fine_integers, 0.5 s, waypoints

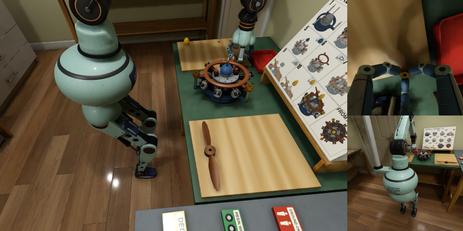R 536 5 831, -1 0 -100, 68 -73 -1, 20, tips 0 -18 131, 15 8 131, -15 9 132. Base. Camera 204 -758 1342, 2 67 -74, 100 -8 -4
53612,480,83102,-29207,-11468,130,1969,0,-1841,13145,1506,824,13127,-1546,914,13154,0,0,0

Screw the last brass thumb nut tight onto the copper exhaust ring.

53540,558,82349,-29212,-11467,120,469,0,-1286,12792,905,425,12721,-1043,516,12845,-12,3,1
